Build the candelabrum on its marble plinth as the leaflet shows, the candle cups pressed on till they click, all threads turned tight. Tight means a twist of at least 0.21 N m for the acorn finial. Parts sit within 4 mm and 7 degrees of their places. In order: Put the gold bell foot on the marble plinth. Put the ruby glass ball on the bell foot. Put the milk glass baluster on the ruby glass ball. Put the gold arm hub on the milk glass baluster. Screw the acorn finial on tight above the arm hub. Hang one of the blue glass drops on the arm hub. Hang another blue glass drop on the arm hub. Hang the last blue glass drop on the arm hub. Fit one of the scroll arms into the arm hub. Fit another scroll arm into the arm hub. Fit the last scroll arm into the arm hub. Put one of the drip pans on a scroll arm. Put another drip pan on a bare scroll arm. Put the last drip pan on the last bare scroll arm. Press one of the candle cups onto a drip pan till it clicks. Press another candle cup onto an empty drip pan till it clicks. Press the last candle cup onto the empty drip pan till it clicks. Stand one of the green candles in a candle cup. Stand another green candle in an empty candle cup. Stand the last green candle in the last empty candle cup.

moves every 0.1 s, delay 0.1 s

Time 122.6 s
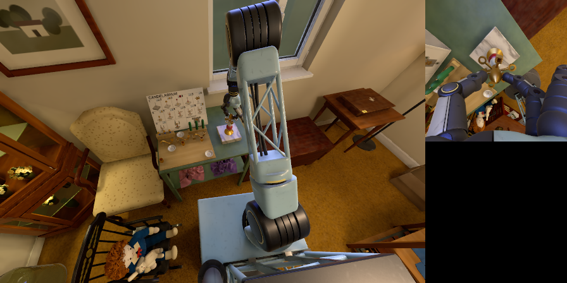C555 R534689438503600500585498448033t500469676i530622659m500526677r470623658e525542354 E493554

hold
hold
hold
hold
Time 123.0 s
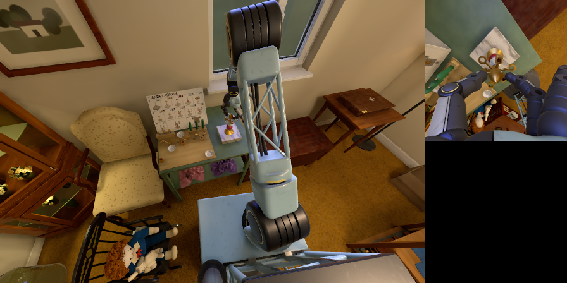C555 R534689438503600500586498448038t500468676i530623659m500530678r470625657e525541354 E493554

hold
R500499500t500502500m500498500
Rt500506500m500495500
Rt500509500m500491500
R500500500499500500500t500511500m500489500
Rt500503499m500495499
R501500499t500509497i500499501m500488495r500496504
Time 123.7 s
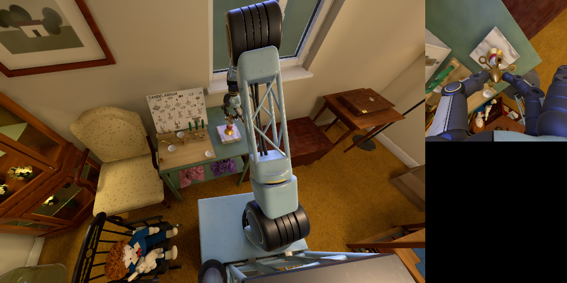C555 R534689438503600499586497448024t500475676i530623659m500522678r470625657e525542354 E493554

Rt500516493i500495504m500476489r500493506
Rt500520491i500492507m500471486r500493506
Rt500520491i500491507r500492506
Rt500522491i500492506m500469486r500492506
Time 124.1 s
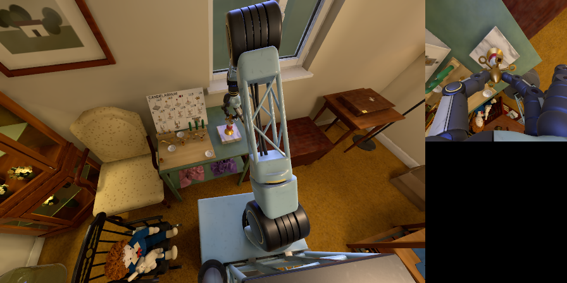C555 R534689438503600499586497448021t500476676i530619662m500520677r470619662e525542354 E493554

Ri500492506r500492506
Ri500492505r500492505
Ri500495503r500492505
hold
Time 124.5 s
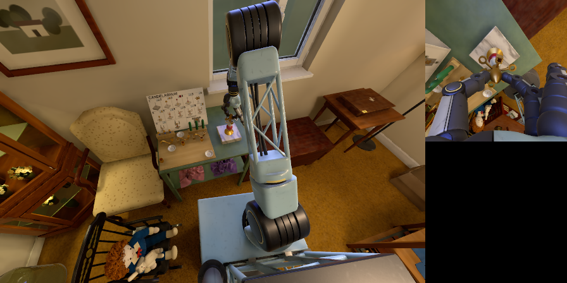C555 R534689438503600499586497448020t500476675i530609670m500520677r470610669e525542354 E493554

R501499500500504500500i500496502r500493504
R501499500500511500500
R501499499500515500500i500495503r500495503
R501499499500515500500i500495502r500496502
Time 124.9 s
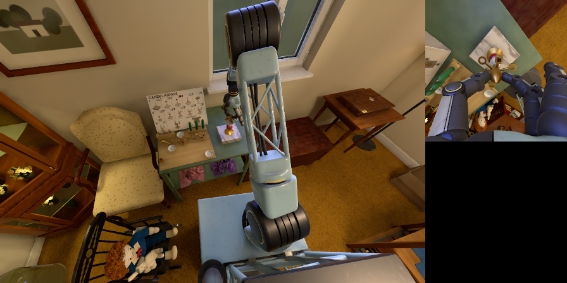C555 R534689438502600498582497443020t500476675i530604672m500520677r470602673e524542354 E493554

R501499500500512500500
hold
Ri500496502r500499500
hold
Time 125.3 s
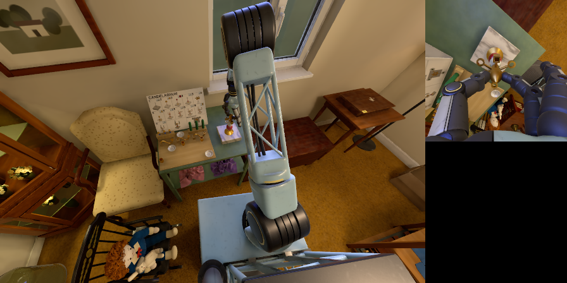C555 R534689438502600498573497432020t500476675i530598675m500520677r470598675e522543354 E493554

Rm500470486r500498500
Rt500517494m500477491
Rt500506498i500501499m500492497r500500501
Rt500499500i500502499m500500501r500502500
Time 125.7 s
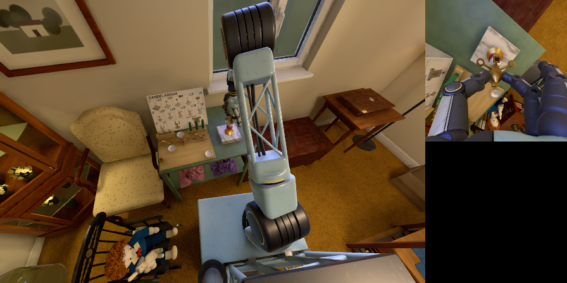C555 R534689438502600498573497432021t500476675i530595676m500520677r470595676e522543354 E493554

Rm500501500r500501500
R501499500t500499500
Rm500501499
Rt500498499m500503499
Rt500497499m500504499
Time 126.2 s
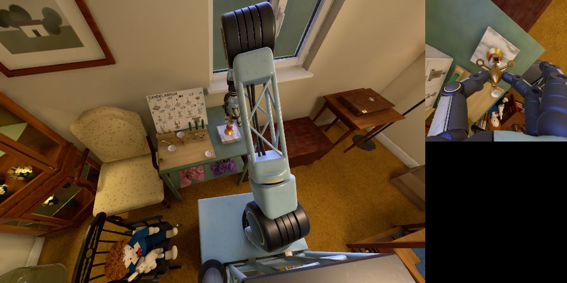C555 R534689438502600498572497431025t500473676i530597675m500522678r470597676e522543354 E493554

Rm500503500
hold
Ri500511494m500501501r500512493
Rt500500501i500517490m500501501r500517490
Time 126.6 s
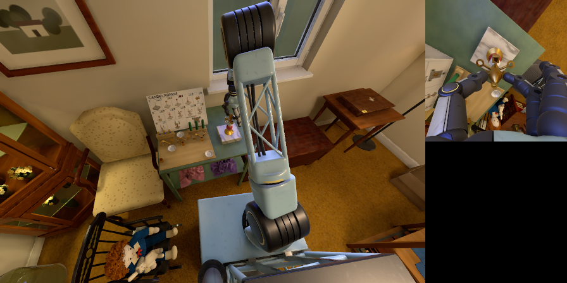C555 R534689438502600498572497431031t500471675i530597675m500526677r470597676e522542354 E493554

Rt500500501i500516490m500501501r500520487
Ri500516489r500516489
Ri500512491m500501500r500511491
Ri500509493r500507494
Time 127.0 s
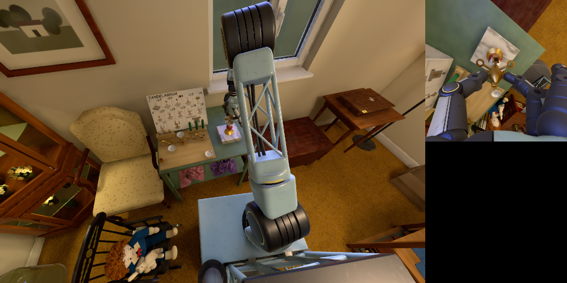C555 R534689438502600498572497431033t500471676i530618663m500527678r470620661e522542354 E493554

R500494500t500497500m500504500
R500483500t500496500i500502498m500504500r500505496
R494474500t500501500i500502498m500499500
R484472499t500506499i500500499m500491498r500503497
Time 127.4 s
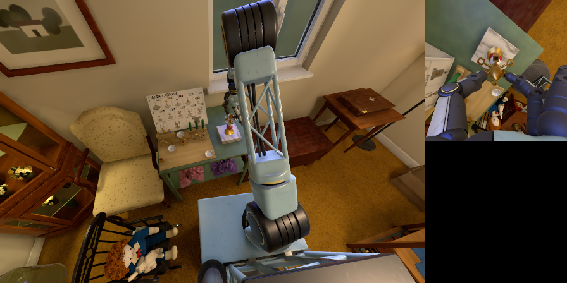C555 R534685438502600498572497431039t500468676i530623658m500530678r470622659e522541352 E493554

R468479499t500502500i500502498m500499500r500501499
R452491498500499499500t500503500m500498500
R440502498500498499500t500505499i500503497m500494499r500499501
R435509498500497500500t500511497i500499500m500483495r500494505
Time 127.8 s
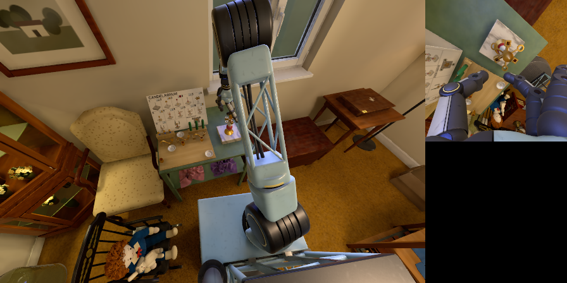C555 R519678438502600499573497431031t500472676i530621660m500526678r470624657e517538347 E493554

R436513497500497500500t500501500i500504497m500500501r500500499
R437514497500496500500i500503497m500505502r500502498
R437515497500496500500i500507494e474515502
R437517498500497501500t500497501
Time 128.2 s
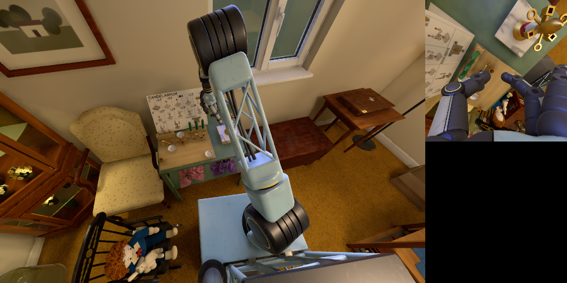C555 R493683437503600498576496435024t500476675i530620661m500522678r470624658e504543347 E493554

R439517498500497501500
R438518498501497501500
R437518497501496500500
R438519497501496500500
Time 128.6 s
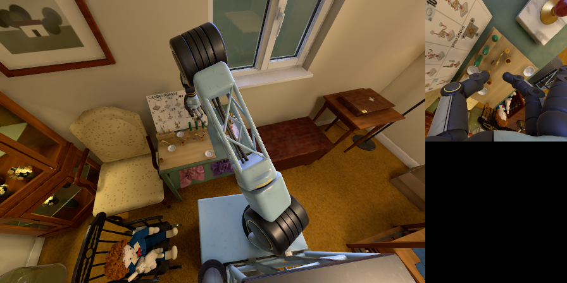C555 R468690436503600499578497438027t500474676i530625657m500524678r470625657e493550348 E493554

R439520498500496501500
R440521498500497501500
R441523498501497501500
R441525497501497500500
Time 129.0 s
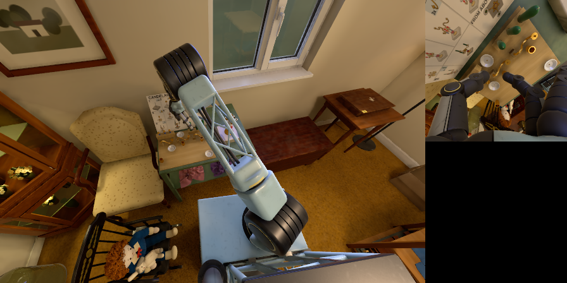C555 R443698435503600498581496442027t500474676i530625657m500524678r470625657e480562348 E493554

R446528498
R454530499
R468527499
R483521499
